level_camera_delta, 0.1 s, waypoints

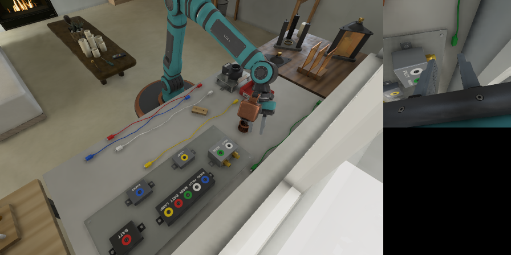R 252 613 472, -6 81 -58, 85 -26 -46, 34. Camera 1533, -1 78 62, 100 1 0

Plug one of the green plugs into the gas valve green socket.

R499550448487511513500
